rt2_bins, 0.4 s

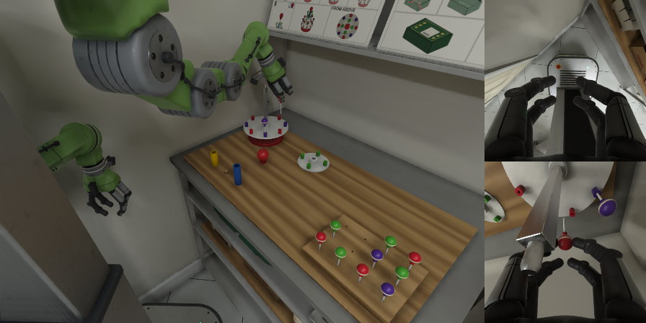R 699 -476 178, 17 -42 -89, 92 39 -1, 19, tips 18 -17 147, 18 18 146, -18 10 145, -18 -11 144. L 242 70 25, 0 0 -100, 0 -100 0, 29, tips 18 23 147, 18 -22 146, -18 -22 146, -18 22 146. Base. Camera -320 -386 619, 80 7 -60, 5 -100 -6

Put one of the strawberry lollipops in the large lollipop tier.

0 135 130 117 128 128 128 246 128 128 128 128 128 128 128 128 128 128 128 128 128 128 128 128 128 128 196 128 128 128 128 128 128 128 128 128 128 128 128 128 128 128
